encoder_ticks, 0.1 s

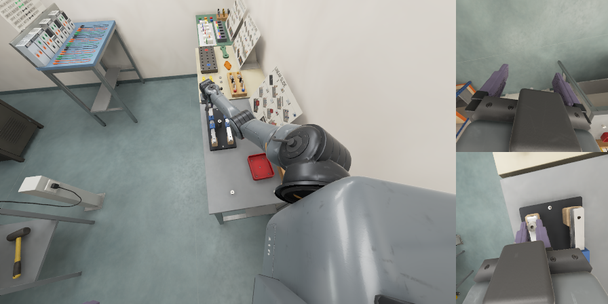R joints 33 38 32 37 -3 -67 26, 466 -799 940, 12 -32 -94, -93 -36 0, 19. L joints 29 -2 14 75 -32 -106 20, 579 275 968, 0 0 -100, 0 -100 0, 94. Torso joints 557. Base. Head -77 60. Camera 175 -65 1673, 11 -49 -87, -98 -22 0
2422,2479,2410,2472,2014,1289,2343,19,2381,2025,2202,2907,1689,842,2272,94,557,0,0,2048,1168,2733

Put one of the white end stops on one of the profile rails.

2420,2478,2406,2465,2017,1303,2344,0,2382,2025,2202,2906,1689,842,2272,94,557,0,0,2048,1169,2733
